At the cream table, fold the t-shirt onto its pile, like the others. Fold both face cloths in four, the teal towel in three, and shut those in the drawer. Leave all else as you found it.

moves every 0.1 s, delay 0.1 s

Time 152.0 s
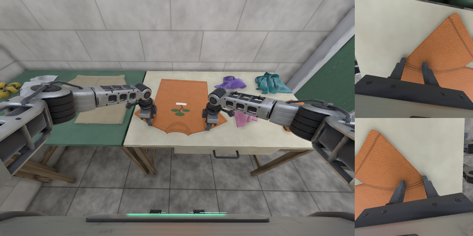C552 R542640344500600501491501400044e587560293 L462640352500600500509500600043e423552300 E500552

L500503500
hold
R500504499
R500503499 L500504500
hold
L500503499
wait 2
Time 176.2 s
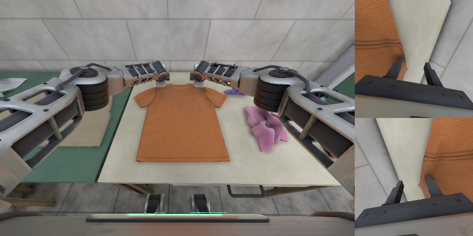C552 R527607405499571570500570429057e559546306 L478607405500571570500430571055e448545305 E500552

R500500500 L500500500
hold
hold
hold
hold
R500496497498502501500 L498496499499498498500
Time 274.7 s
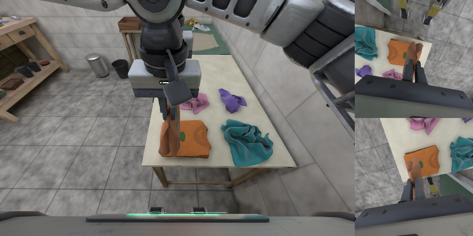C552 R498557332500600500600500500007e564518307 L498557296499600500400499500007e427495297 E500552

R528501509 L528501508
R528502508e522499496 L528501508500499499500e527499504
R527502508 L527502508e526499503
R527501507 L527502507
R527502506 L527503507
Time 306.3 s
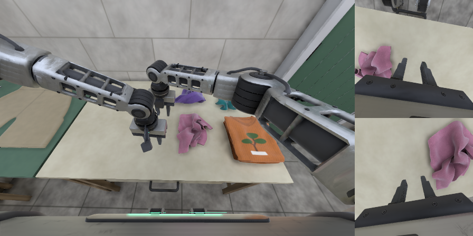C552 R487610340499600499599501483037e550547305 L477610304500600501401500514036e413521300 E500552

R535501499498517501500 L503501498502514500500
R533501498498517500500 L503502499502514500500
R531500498499517500500 L504502499501514499500
R529500498499517500500e529499496 L505502499501514499500
R528501498498517501500e528499495 L505503499501514499500
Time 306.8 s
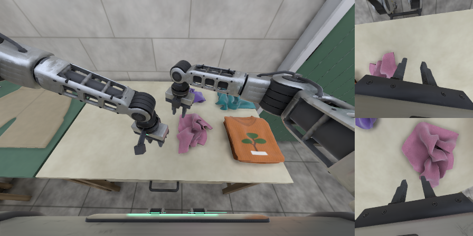C552 R505610339497600497588501453037e568548304 L479611303502600504408501539036e415521300 E500552

R527501498498517501500 L505503499502514499500
R525501497498517500500 L505503499502514499500
R522501497498517500500 L506503499501514499500e506498502
R520501498499517501500 L506503500501514499500
R518501498499517501500 L507502501502514500500
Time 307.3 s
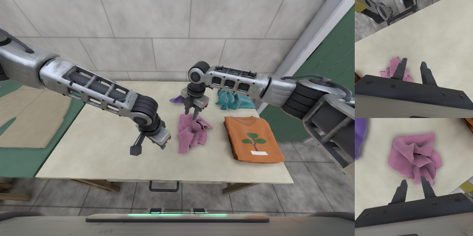C552 R518610338494600495568501427037e581549301 L482612303505600505422501562036e417520301 E500552

R516501497499517501500 L507503500502514500500
R514501495499517501500 L507504500501514498500
R512501494499517502500 L507504500501515497500
R511502492499517502500 L508504501501515498500
R511504490499517503500e518501489 L510505502501515498500
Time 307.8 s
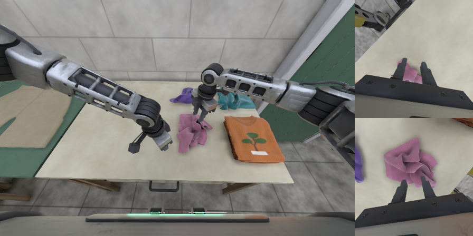C552 R525611335490599496542501409037e590551296 L486614303509599506442500581036e420522302 E500552

R511505488499517503500 L512505502501515497500
R511505486499516502500 L512506502501516497500
R509506485499516502500 L513507503501516498500
R508507485500517503500 L513508503501515498500
R507509484500517503500 L514509503501515497500e511504503
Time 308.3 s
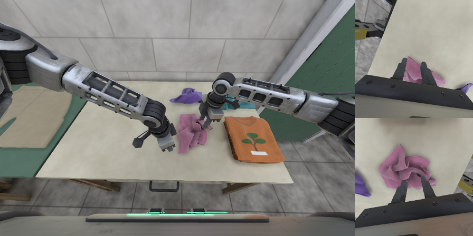C552 R530614328484599499511501401037e600553289 L493618304515599504468501595036e424525304 E500552

R506510485499517502500e514505486 L515510503501515497500
R505511486499517502500e511503487 L515510503501516498500
R503513487500517503500 L515513503501515498500
R500521488499515502500 L516519503501512498500
R498526491499512501500 L516521504501509499500
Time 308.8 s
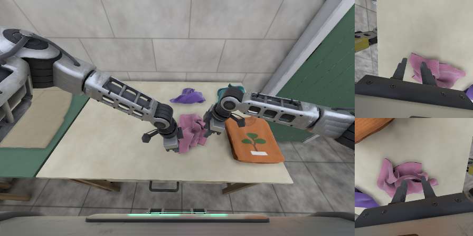C552 R533622321480598504480500402037e605557282 L501625306520598501495500600036e431529306 E500552

R495528493500508501500 L514522503500506499500
R495526495500505500500 L511520502500503499500
R497516498 L506512501
R499506500
hold
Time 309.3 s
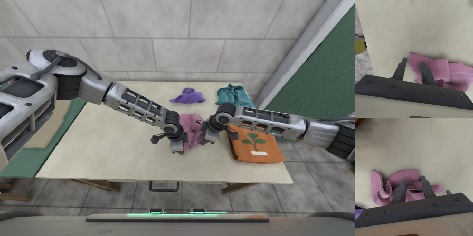C552 R531632318480598505472500404037e603562281 L506633307521598500501500600036e437536306 E500552

hold
R502509499501507500500 L500507500500502500500
R503517499501513501500 L501514499e503512499
R503513499500510501500 L501511498500502500500e501511499
R501504500 Le499506499
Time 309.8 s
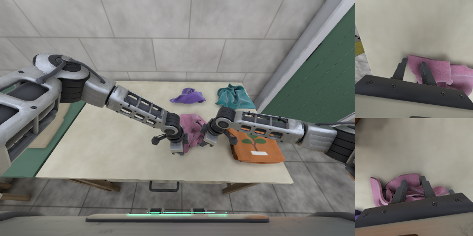C552 R532636318480598508460500408037e603564279 L506636307521598499503500600036e437539306 E500552

hold
hold
L500501500
R500501500 L500502500
R500502500 L501503500
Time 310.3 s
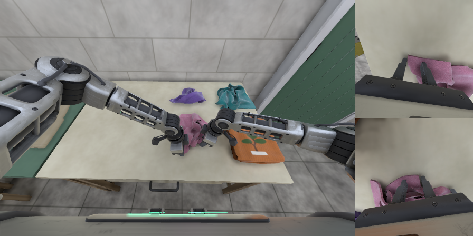C552 R532637318480598509460500408037e603565279 L506637307521598499503500600036e437540306 E500552

R500503500 L501503500
R499503500 L501503500
R499503500
R500503500 L500503500
R500503500
hold
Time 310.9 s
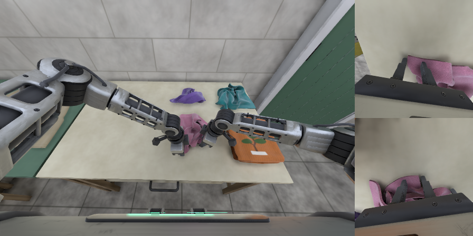C552 R532638318481598509460500408036e603565279 L507638307521598500503500600036e437541306 E500552

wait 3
R500503500500500500492 L500503500500500500492
R500503500500500500495
R500502500499500500495
hold
R500503500499500500494 L500503499499500500496
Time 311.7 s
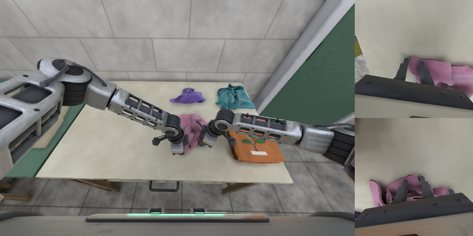C552 R531638318481598509460501408030e602565279 L507638307521598500503499600028e437541306 E500552

hold
R500503499500500500495 L500503499500500501494
hold
R500503499499500501494 L500503499500500500494
hold
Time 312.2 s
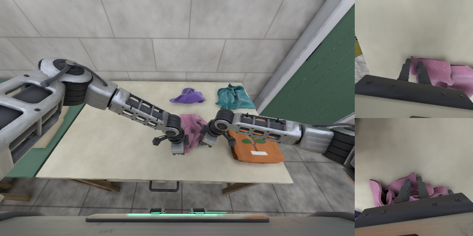C552 R531638319481598510460501408014e602565279 L507638307520598500503499600014e438540306 E500552

R501503499499500500496 L499503500499500500496
hold
R501504499499500500496 L499503499499500500497
hold
hold
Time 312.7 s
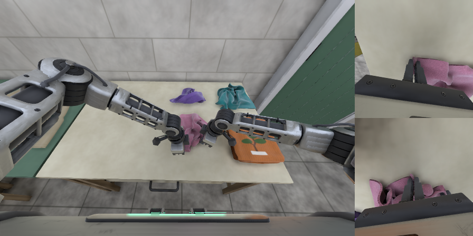C552 R531638319480598509460501408005e603565279 L507638307521598500503500600006e438541306 E500552

hold
hold
R500504499500500499490 L499503499500499500490
hold
R500503498499500500500 L499504499
L499504499499500501500
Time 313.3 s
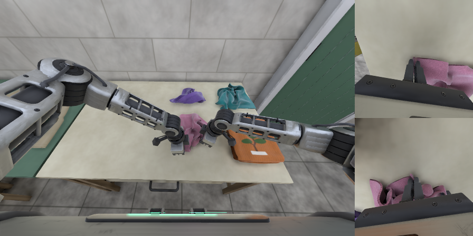C552 R531638319481598509460501408004e602565279 L507638307521598500503499600004e437541306 E500552

R501504499
L499503499
hold
hold
R501496498499499499500 L497496500
R501487498499497499500 L494487500499500501500
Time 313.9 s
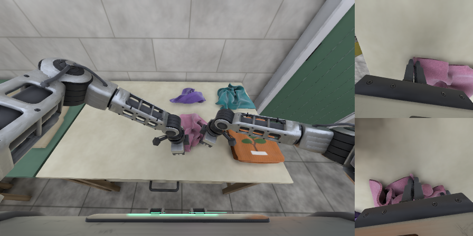C552 R531637318481598508460500408004e603565279 L506637307520598500503500600004e437540306 E500552

R502476499499496498500 L491475502499500502500
R502467498499495497500 L489467503500500503500
R502463498498494497500 L488464504500499504500
R503463498498494497500e502491504 L487464503499499504500e489471499
R503464498499494497500e503483507 L487464504499500503500e488472497
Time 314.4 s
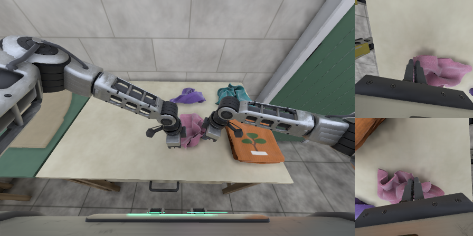C552 R533620317485599505469500405004e605559281 L501620308515599499502500600004e431527306 E500552

R503465497499494497500 L487465504500500503500e488475496
R503465497499494497500 L487465505500499503500e488477495
R503465496499493497500 L486465506500499503500e486476493
R504465497499493497500 L486465506500499503500e486477492
R504465497499493497500 L486465506500499503500e488480492
